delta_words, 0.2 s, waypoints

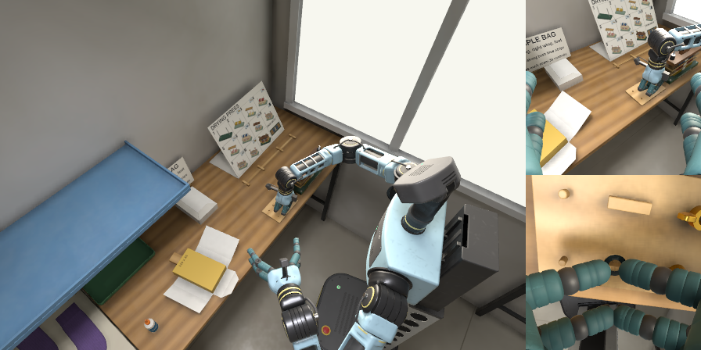R 81 1203 764, 1 100 -1, 47 0 88, 5, tips 19 -9 109, 19 11 110, -19 6 108, -19 -6 108. L 21 828 381, -23 32 92, 97 1 24, 112, tips 19 66 131, 19 -66 131, -19 -66 131, -19 66 131. Base. Camera 1231, -1 78 62, 100 1 0

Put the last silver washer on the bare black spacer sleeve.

R right 1 up 36 away 1 tipaway 1 tipleft 3 close 5t500503498i500494495m500498499r500502499 L tipaway 0 B500500500
